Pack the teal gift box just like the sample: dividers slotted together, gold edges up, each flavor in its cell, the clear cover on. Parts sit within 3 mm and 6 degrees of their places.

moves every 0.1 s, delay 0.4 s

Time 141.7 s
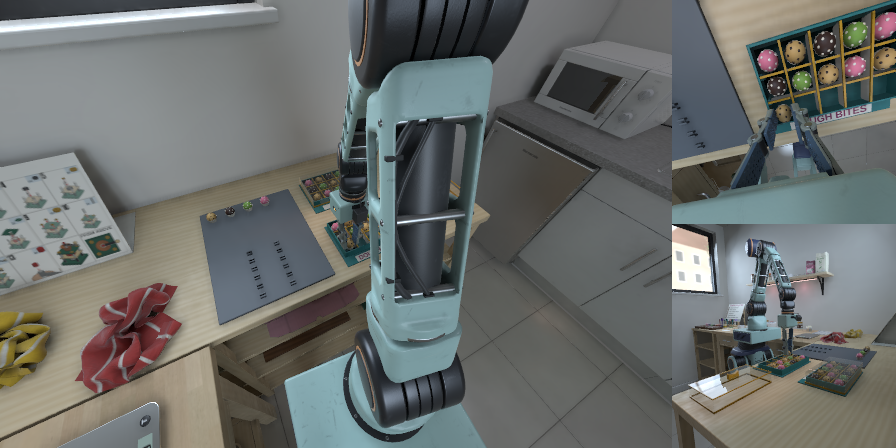C549 R508645362500600501589500545027e512509303

hold
hold
hold
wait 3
R499494500
R498485501
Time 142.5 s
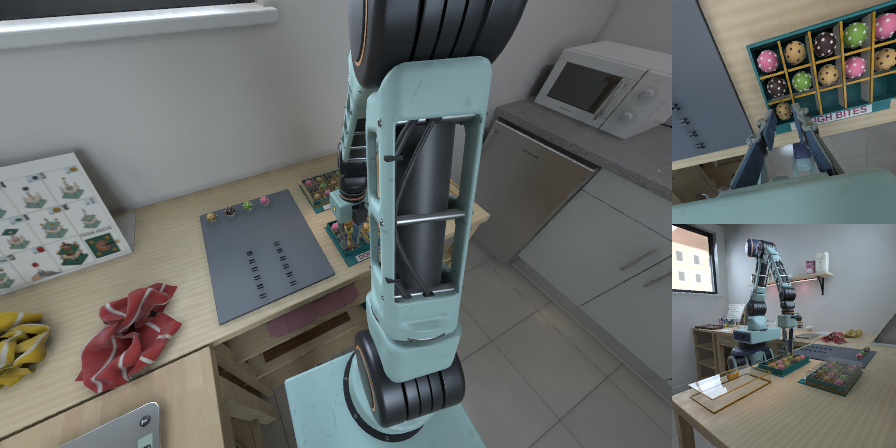C549 R508645362500600501589500545034e512509303

R489479508
R473479519
R458485528
R449492533
R446498535
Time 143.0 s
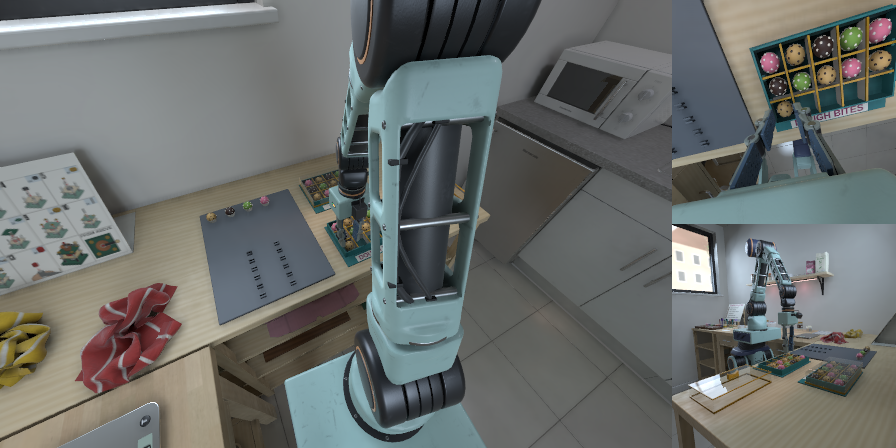C549 R505639363500600501590500545034e512508300

R446500535
R446501535
R445501536501501501500
R446501536
R446500536
